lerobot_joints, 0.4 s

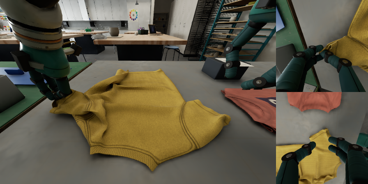R joints 88 77 -65 133 93 -87 -108, 362 -210 118, 0 0 -100, -100 -6 0, 30, tips 0 -24 146, 12 24 147, -12 23 146. L joints 113 58 -110 126 -105 82 -17, 401 229 45, 15 40 -91, -32 -85 -43, 0, tips 0 4 145, 12 -5 148, -12 -1 145. Torso joints 442. Base. Head 0 35. Camera 192 0 198, 82 0 -57, 0 -100 0
{"right_j1.pos": 87.6, "right_j2.pos": 77.4, "right_j3.pos": -64.8, "right_j4.pos": 132.8, "right_j5.pos": 92.7, "right_j6.pos": -86.6, "right_j7.pos": -107.8, "right_grip.pos": 24, "right_thumb_x.pos": 0.0, "right_thumb_y.pos": -23.8, "right_thumb_z.pos": 145.9, "right_index_x.pos": 11.5, "right_index_y.pos": 23.6, "right_index_z.pos": 146.6, "right_middle_x.pos": -11.5, "right_middle_y.pos": 23.3, "right_middle_z.pos": 146.2, "left_j1.pos": 113.2, "left_j2.pos": 57.7, "left_j3.pos": -110.3, "left_j4.pos": 126.2, "left_j5.pos": -104.6, "left_j6.pos": 81.7, "left_j7.pos": -16.9, "left_grip.pos": 0, "left_thumb_x.pos": 0.0, "left_thumb_y.pos": 3.5, "left_thumb_z.pos": 145.3, "left_index_x.pos": 11.5, "left_index_y.pos": -4.8, "left_index_z.pos": 147.5, "left_middle_x.pos": -11.5, "left_middle_y.pos": -1.3, "left_middle_z.pos": 144.9, "t1.pos": 441.9, "forward.pos": 0.0, "left.pos": 0.0, "turn_left.pos": 0.0, "pan.pos": 0.0, "tilt.pos": 35.0}

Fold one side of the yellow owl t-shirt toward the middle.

{"right_j1.pos": 88.6, "right_j2.pos": 68.5, "right_j3.pos": -66.6, "right_j4.pos": 134.3, "right_j5.pos": 89.2, "right_j6.pos": -88.0, "right_j7.pos": -96.1, "right_grip.pos": 24, "right_thumb_x.pos": 0.0, "right_thumb_y.pos": -23.8, "right_thumb_z.pos": 145.9, "right_index_x.pos": 11.5, "right_index_y.pos": 23.7, "right_index_z.pos": 146.4, "right_middle_x.pos": -11.5, "right_middle_y.pos": 23.3, "right_middle_z.pos": 146.2, "left_j1.pos": 112.7, "left_j2.pos": 57.8, "left_j3.pos": -110.7, "left_j4.pos": 126.2, "left_j5.pos": -105.7, "left_j6.pos": 81.3, "left_j7.pos": -17.6, "left_grip.pos": 0, "left_thumb_x.pos": 0.0, "left_thumb_y.pos": -23.7, "left_thumb_z.pos": 127.2, "left_index_x.pos": 11.5, "left_index_y.pos": 20.1, "left_index_z.pos": 133.9, "left_middle_x.pos": -11.5, "left_middle_y.pos": 15.7, "left_middle_z.pos": 135.3, "t1.pos": 441.9, "forward.pos": 0.1, "left.pos": -0.1, "turn_left.pos": 0.0, "pan.pos": 0.1, "tilt.pos": 35.0}
